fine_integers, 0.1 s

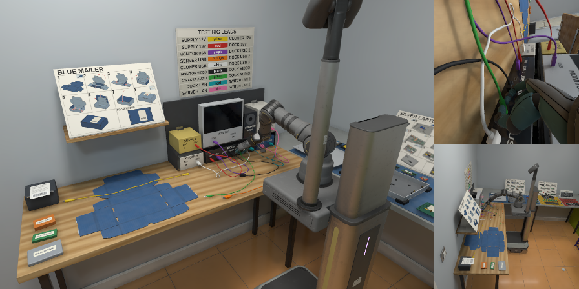R 638 -11 24, 60 -16 -78, 27 96 1, 1, tips 19 29 90, 18 46 91, 6 38 53. Base. Camera -641 873 753, 80 -45 -40, -50 -87 -1
63834,-1078,2404,3385,24483,-1005,75,1887,2902,9043,1801,4635,9081,554,3838,5269,0,0,0

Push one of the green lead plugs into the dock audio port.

64151,-1102,2361,3391,24466,-1027,16,1987,4402,8143,1901,3335,8181,556,3836,5278,11,-18,0
